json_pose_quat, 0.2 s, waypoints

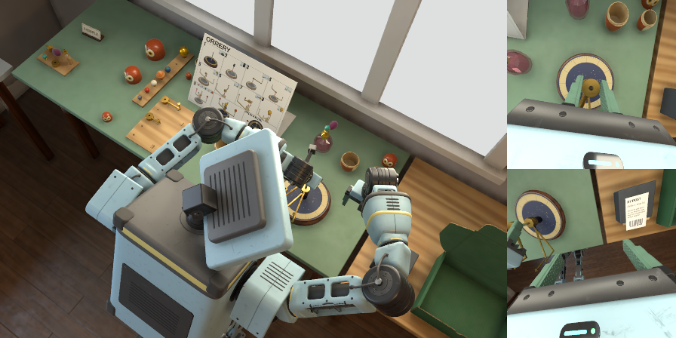R 447 -339 301, -1 0 -100, 0 -100 0, 110. L 515 -123 179, 45 -4 -89, -7 -100 1, 31. Base. Camera -224 -368 1635, 40 25 -88, 57 -82 2
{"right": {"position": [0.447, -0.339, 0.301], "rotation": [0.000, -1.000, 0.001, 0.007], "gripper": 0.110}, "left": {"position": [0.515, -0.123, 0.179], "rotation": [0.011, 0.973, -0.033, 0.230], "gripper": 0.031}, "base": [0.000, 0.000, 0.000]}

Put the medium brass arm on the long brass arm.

{"right": {"position": [0.447, -0.339, 0.302], "rotation": [0.000, -1.000, 0.000, 0.000]}, "left": {"position": [0.515, -0.123, 0.151], "rotation": [0.008, 0.972, -0.029, 0.233], "gripper": 0.001}}
